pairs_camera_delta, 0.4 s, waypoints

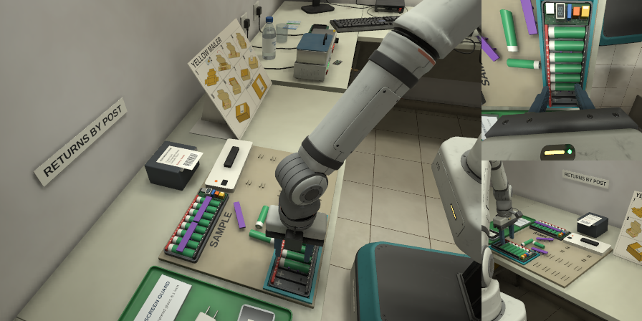R 111 197 668, 5 75 66, 97 12 -21, 50. Base. Camera 1408, -5 -75 -66

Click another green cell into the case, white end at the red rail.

position x=-26 y=-41 z=+41 rotation rx=-1.8 ry=-28.0 rz=-25.0 grip=+19 | base forward=+0 left=+0 turn_left=+0.0
